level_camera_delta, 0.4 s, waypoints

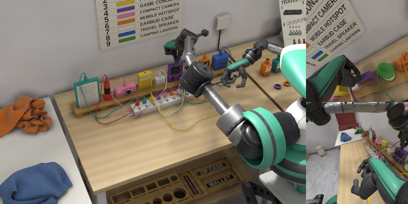R 342 1152 1351, -7 71 -70, -99 1 11, 11, tips 17 29 107, 17 65 108, 6 44 74, -10 40 66, -21 39 60. L 113 1175 1591, 0 100 4, 51 4 -86, 0, tips 15 -39 125, 17 -55 126, 6 -45 63, -10 -43 56, -22 -41 51. Base. Camera 1324, 0 67 74, 100 -1 0

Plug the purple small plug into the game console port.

R499500501500500500499t500499500i500500500m499500500r500500500l500500499 L500510500501497499500t504475490i504525489m500500500r500500500l501501501
